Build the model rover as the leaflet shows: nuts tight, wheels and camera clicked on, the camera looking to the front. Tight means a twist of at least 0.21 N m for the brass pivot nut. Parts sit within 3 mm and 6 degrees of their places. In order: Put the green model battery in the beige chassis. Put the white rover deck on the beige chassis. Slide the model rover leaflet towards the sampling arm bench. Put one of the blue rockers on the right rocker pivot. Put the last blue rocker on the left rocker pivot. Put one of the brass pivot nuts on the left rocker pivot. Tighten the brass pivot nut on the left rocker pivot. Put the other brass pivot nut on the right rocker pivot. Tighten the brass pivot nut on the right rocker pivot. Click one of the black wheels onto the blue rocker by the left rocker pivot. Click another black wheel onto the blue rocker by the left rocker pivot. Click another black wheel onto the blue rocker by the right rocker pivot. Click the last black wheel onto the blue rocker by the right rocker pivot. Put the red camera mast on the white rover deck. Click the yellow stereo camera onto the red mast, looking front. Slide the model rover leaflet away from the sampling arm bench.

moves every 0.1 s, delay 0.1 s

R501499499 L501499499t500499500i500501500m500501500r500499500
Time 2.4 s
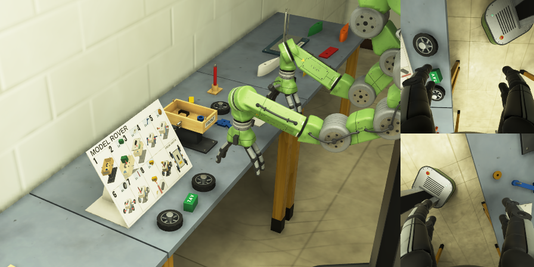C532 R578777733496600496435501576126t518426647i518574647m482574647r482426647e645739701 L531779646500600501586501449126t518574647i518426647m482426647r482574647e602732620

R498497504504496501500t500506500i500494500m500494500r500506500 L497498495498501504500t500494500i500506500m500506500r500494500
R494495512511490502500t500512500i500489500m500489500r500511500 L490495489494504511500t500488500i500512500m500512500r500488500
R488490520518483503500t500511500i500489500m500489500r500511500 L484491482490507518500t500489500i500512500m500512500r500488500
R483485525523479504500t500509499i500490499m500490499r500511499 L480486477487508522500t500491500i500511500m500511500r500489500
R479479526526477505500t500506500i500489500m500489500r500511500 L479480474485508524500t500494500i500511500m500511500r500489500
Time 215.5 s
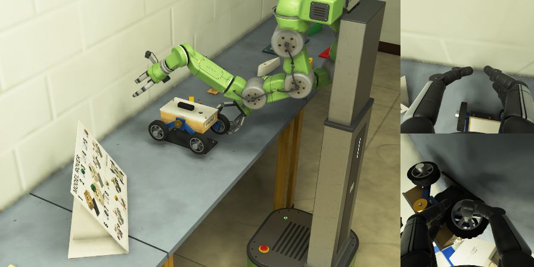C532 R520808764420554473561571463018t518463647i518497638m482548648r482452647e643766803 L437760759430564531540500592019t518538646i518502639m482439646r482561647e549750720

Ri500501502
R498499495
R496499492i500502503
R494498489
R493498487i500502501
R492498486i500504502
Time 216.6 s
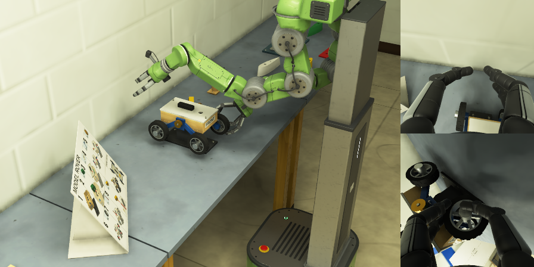C532 R520808763420555474560571463016t518463647i518495636m482546648r482450647e642767803 L438760759430564531540500592019t518538646i518502639m482439646r482561647e549750720

R500497499
R502497502
R503498502i500501503
Ri500501502m500484499r500514499
Ri500498500
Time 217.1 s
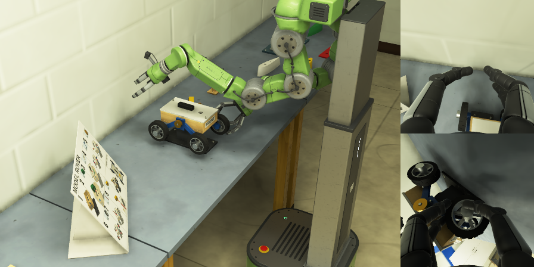C532 R520807764420554473561571464021t518463647i518499640m482549648r482452647e644766803 L437760757430564531540500592019t518538646i518502639m482439646r482561647e549750719

R502499501i500497499
Ri500496498
Ri500495497m500491500r500509500
Rm500512499r500488499
Ri500499498m500516498r500484498
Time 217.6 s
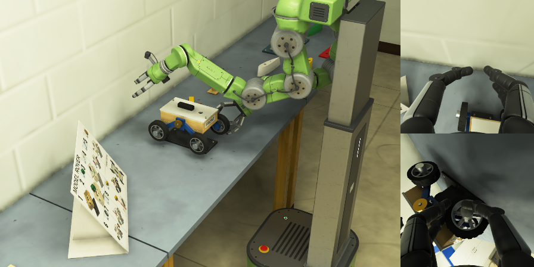C532 R520808764420554473560571463017t518463647i518496639m482549648r482452647e644766803 L437760758430564531540500592019t518538646i518502639m482439646r482561647e549750720

Ri500502501m500519497r500481497
Ri500503502m500510499r500490499
Rm500500499r500499501
Ri500502501m500495501r500504501
hold
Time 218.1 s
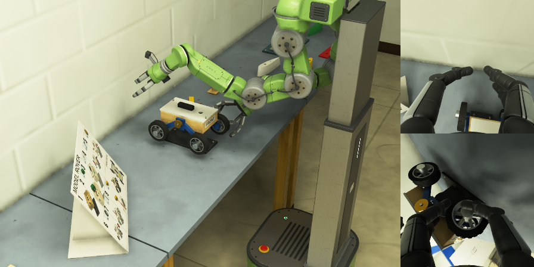C532 R521807764420554473560571463018t518463647i518497639m482564646r482435646e644766803 L437760758430564531540500592019t518538646i518502639m482439646r482561647e549750720

Rr500503500
hold
Rm500499500
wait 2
R507498508 L499499483500497499500
R514496517499502499500 L497497464499494499500
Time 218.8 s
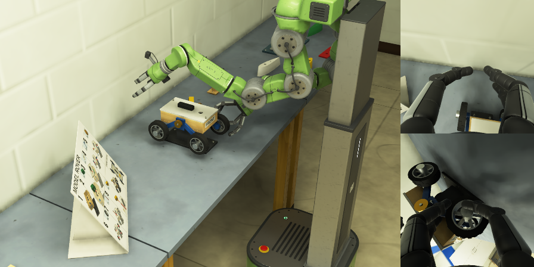C532 R521807764420554473560571463019t518463647i518498639m482561647r482439646e644766803 L437760758430564531540500592019t518538646i518502639m482439646r482561647e549750720

R519495525493508496500 L495496448499490499500
R518492529485515494500 L494495440500488499500
R512492529479522492500 L493496436500487499500
R506491526475526490500 L492496435499487499500
R502491524473529490500 L492496436499487499500
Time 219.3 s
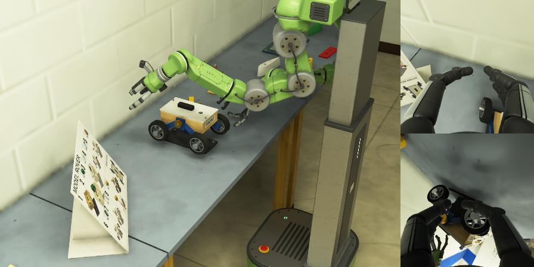C532 R528804778420557479554553435019t518463647i518498639m482561647r482439646e654762801 L434759729427566517522499598019t518538646i518502639m482439646r482561647e550749715

R500491525473530491500 L492496436499487500500
R499491525474530492500 L492497436499487500500
R499490525473530493500 L493496435499487501500
R499490524473531495500 L493495436500487501500
R499490525473532496500 L493495437500487501500
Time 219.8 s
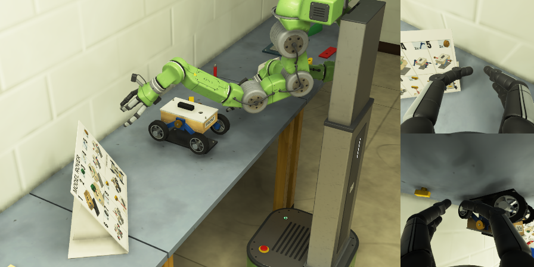C532 R528799791421561492513505401019t518463647i518498639m482561647r482439646e654760798 L429757695425566500500500600019t518538646i518502639m482439646r482561647e546747708

R499490525474532496500 L494495444499488501500
R499490525473532497500 L495497452499490501500
R499490525473532499500 L496497464499493501500
R499490525474533500500 L498497475499495501500
R499490525474533501500 L500498487499497501500
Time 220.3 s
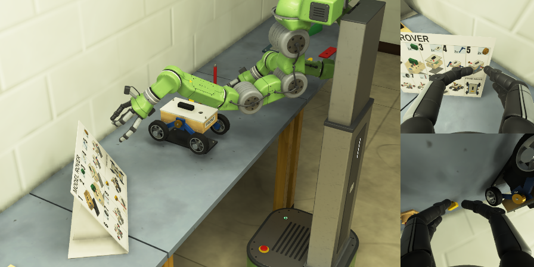C532 R527795804424565506459459419019t518463647i518498639m482561647r482439646e652758796 L425756669425565487483500599019t518538646i518502639m482439646r482561647e540745701

R499490525474533502500
R499490526475534504500
R499490526475534505500
R499490526475534506500
R499490525476534506500
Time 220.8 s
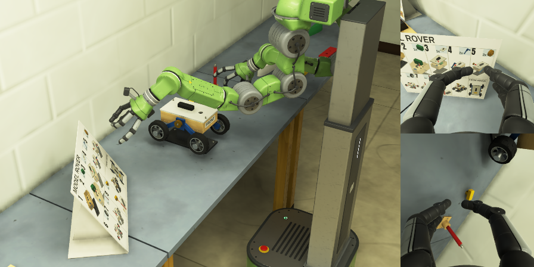C532 R526790818428567520430431481019t518463647i518498639m482561647r482439646e647757794 L425756667425565486481500598019t518538646i518502639m482439646r482561647e539744700

R499490525476535508500
R498489525476535509500
R499490526477534510500
R499489526478535512500
R499490526478535513500
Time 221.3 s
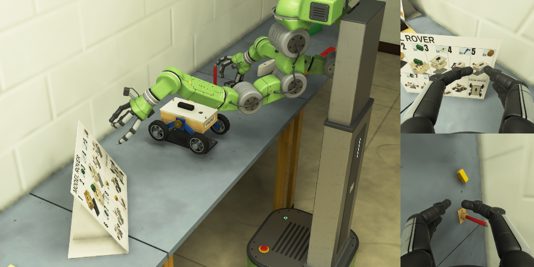C532 R525785832435568533452429551019t518463647i518498639m482561647r482439646e640756794 L425756667425565486481500598019t518538646i518502639m482439646r482561647e539744700

R499489525478534514500
R500490526479534515500
R499489526480535516500
R499491525480535516500
R498491526481534518500
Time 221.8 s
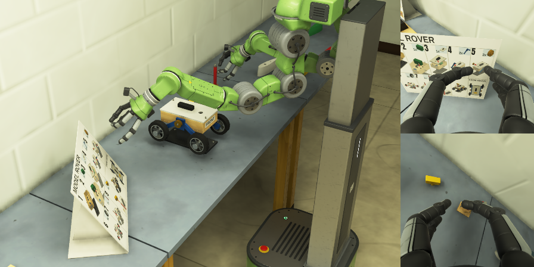C532 R524780845442567546514452587019t518463647i518498639m482561647r482439646e633756795 L425756667425565486481500598019t518538646i518502639m482439646r482561647e539744700

R498492526482534519500
R498493526483534519500
R497497522485530518500
R496501518488525516500
R496506513493515510500
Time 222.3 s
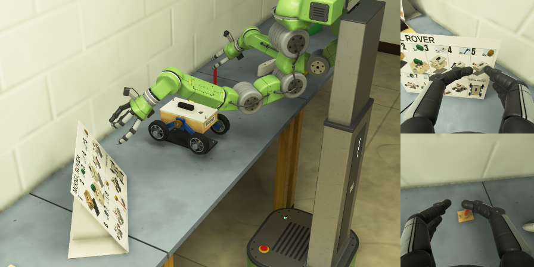C532 R522777858450565557570492571019t518463647i518498639m482561647r482439646e624756798 L425756667425565486481500598019t518538646i518502639m482439646r482561647e539744700

R496508509497507505500
R498505505
R501502502
hold
hold
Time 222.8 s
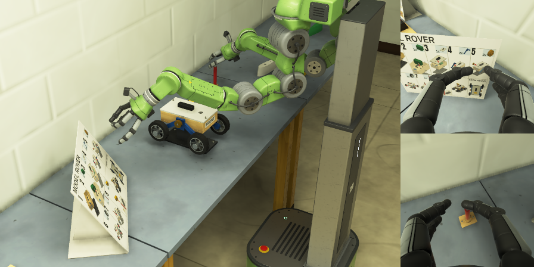C532 R520780862452564559578500563019t518463647i518498639m482561647r482439646e621756799 L425756667425565486481500598019t518538646i518502639m482439646r482561647e539744700

hold
hold
L501498501
L502498501
L502498501
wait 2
R496509506
R491517512500501501500
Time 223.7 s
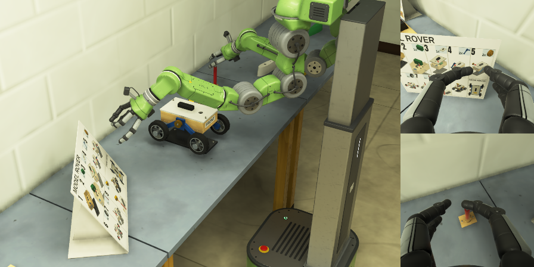C532 R520780862452564559577500563019t518463647i518498639m482561647r482439646e621756799 L425755667425565486481500598019t518538646i518502639m482439646r482561647e539744700

R490520514
R491518512
R494515510
R496509507
R499505503
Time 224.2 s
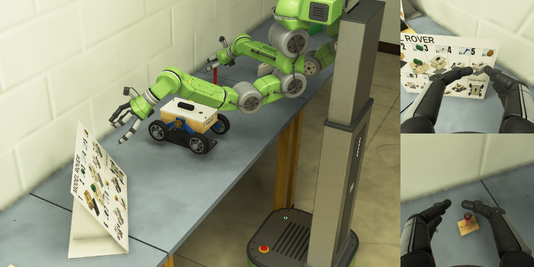C532 R515789868452564560578500562019t518463647i518498639m482561647r482439646e616758801 L425755667425565486481500598019t518538646i518502639m482439646r482561647e539744700

hold
R502500500
hold
Rm500492500r500508500
Rm500480502r500520502
